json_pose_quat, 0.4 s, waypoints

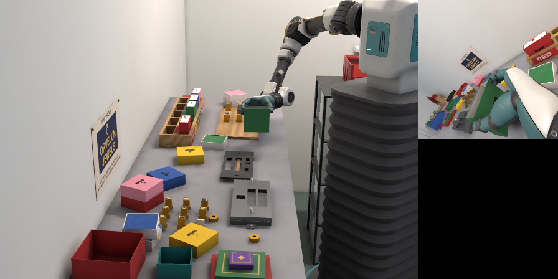R 320 -307 163, 64 76 -6, 76 -65 0, 85, tips 15 -3 124, 24 97 125, 6 97 125, -11 43 56, -22 42 51. Base. Camera 1573 1148 738, -55 -76 -34, -81 58 0
{"arm": {"position": [0.320, -0.307, 0.163], "rotation": [0.289, -0.663, -0.306, -0.620], "gripper": 0.085, "thumb": [0.015, -0.003, 0.124], "index": [0.024, 0.097, 0.125], "middle": [0.006, 0.097, 0.125], "ring": [-0.011, 0.043, 0.056], "little": [-0.022, 0.042, 0.051]}, "base": [0.000, 0.000, 0.000]}

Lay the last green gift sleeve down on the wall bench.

{"arm": {"gripper": 0.070, "thumb": [0.016, 0.011, 0.126], "index": [0.023, 0.090, 0.126], "middle": [0.006, 0.090, 0.125], "ring": [-0.010, 0.043, 0.057]}, "base": [-0.030, -0.038, 0.000]}
